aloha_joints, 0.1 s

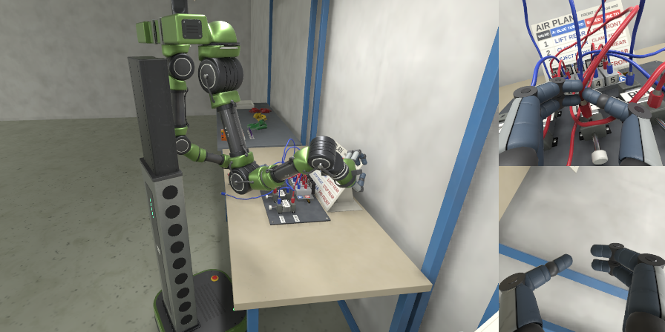R joints 75 13 114 40 -100 -80, 403 -612 417, 97 18 -16, 8 42 91, 24, tips 0 -21 130, 12 20 130, -12 20 131. L joints -5 -12 78 85 -60 -31, 501 29 116, 87 -49 -7, -48 -81 -33, 0, tips 0 9 129, 12 -7 129, -12 -8 130. Torso joints 796. Base. Camera -363 -1148 804, 47 78 -40, 86 -52 0
[-0.090, -0.202, 1.368, 1.492, -1.046, -0.535, 0.00, 0.000, 0.009, 0.129, 0.012, -0.007, 0.129, -0.012, -0.008, 0.130, 1.301, 0.224, 1.998, 0.702, -1.754, -1.399, 0.19, 0.000, -0.021, 0.130, 0.012, 0.020, 0.130, -0.012, 0.020, 0.131, 0.796, 0.000, 0.000, 0.000]

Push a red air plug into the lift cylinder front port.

[-0.094, -0.200, 1.369, 1.487, -1.049, -0.531, 0.00, 0.000, -0.003, 0.122, 0.012, 0.000, 0.126, -0.012, 0.001, 0.125, 1.301, 0.224, 1.997, 0.702, -1.754, -1.399, 0.19, 0.000, -0.022, 0.129, 0.012, 0.020, 0.130, -0.012, 0.020, 0.130, 0.796, 0.000, 0.000, 0.000]
